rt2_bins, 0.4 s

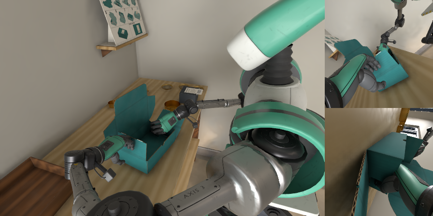R 499 -115 34, 84 -4 -54, -2 100 -9, 0, tips 19 45 122, 22 58 127, 5 54 125, -13 49 122, -28 51 109. L 476 150 112, -3 -48 -87, 7 87 -48, 43, tips 15 -17 125, 21 -76 125, 4 -76 125, -12 -76 122, -27 -79 109. Base. Camera 126 541 628, 38 -76 -52, -90 -44 -1

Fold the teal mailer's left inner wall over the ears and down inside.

0 128 128 128 128 128 128 255 127 128 128 128 128 128 128 128 128 128 129 128 128 128 128 126 100 107 117 130 128 139 128 128 128 128 128 128 127 128 128 128 128 128 128 128 128 128 128 128
